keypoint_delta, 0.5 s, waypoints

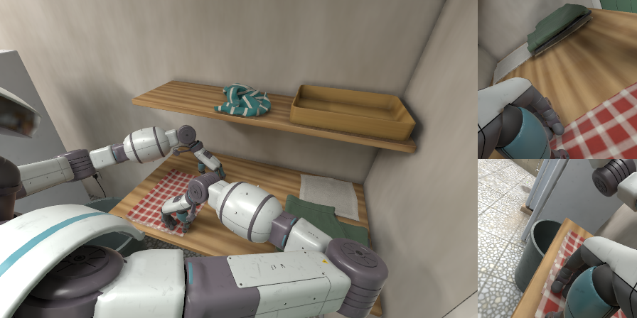R -215 703 554, -1 100 0, -94 -1 33, 31, tips 21 32 153, 30 82 154, 6 85 154. L -117 704 822, 0 100 0, -95 0 32, 24, tips 21 -37 152, 30 -80 154, 6 -82 154. Base. Camera 1504, 1 57 82, 100 -2 0

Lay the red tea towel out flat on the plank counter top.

R497504502484500506519501494t501513498i500494499m500496499 L496505502496500500505499497t500501501i500498501m500501501 B500500500
